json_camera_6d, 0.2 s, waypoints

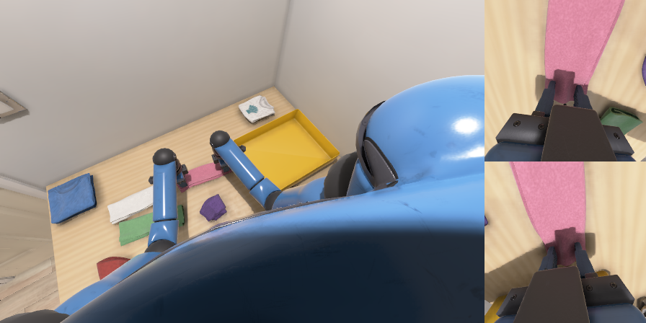R -85 19 895, -1 44 90, -37 -83 41, 37. L -278 89 860, 0 45 90, 39 82 -41, 38. Base. Camera 831, 0 -45 -89
{"right": {"position": [-0.085, 0.019, 0.895], "rotation": [-0.930, 0.328, -0.168, -0.369, -0.835, 0.409], "gripper": 0.037}, "left": {"position": [-0.278, 0.089, 0.860], "rotation": [0.919, -0.352, 0.179, 0.395, 0.823, -0.408], "gripper": 0.038}, "base": [0.000, 0.000, 0.000]}

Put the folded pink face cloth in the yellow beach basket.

{"right": {"position": [-0.085, 0.021, 0.899], "rotation": [-0.930, 0.331, -0.163, -0.369, -0.833, 0.412], "gripper": 0.035}, "left": {"position": [-0.278, 0.090, 0.863], "rotation": [0.919, -0.352, 0.180, 0.395, 0.822, -0.410], "gripper": 0.035}, "base": [0.000, 0.000, 0.000]}
